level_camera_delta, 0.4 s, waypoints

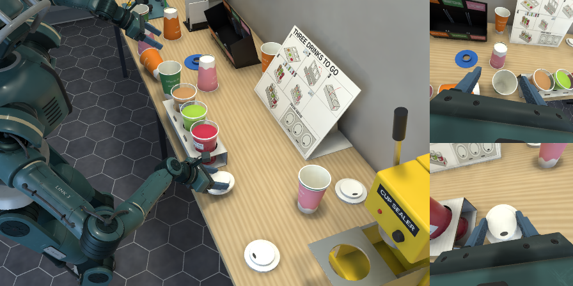R 11 1024 857, 69 62 37, 48 0 -88, 61. L -210 835 1366, 76 64 11, 15 -1 -99, 84. Base. Camera 1927, 0 71 70, 100 0 0

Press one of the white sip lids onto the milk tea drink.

R494400509500499500497 L500500500 B500500500
